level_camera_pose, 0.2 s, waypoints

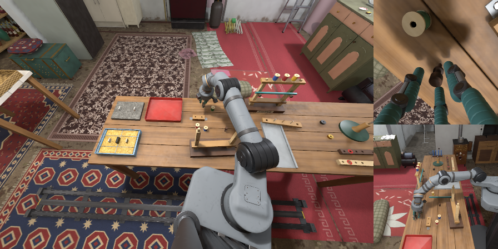R 136 810 690, 1 97 23, -4 23 -97, 38. Base. Camera 855, 0 86 52, 100 0 0
R534703423501597523496523403038 B500500500

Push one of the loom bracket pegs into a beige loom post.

R534703423501597523496523403009
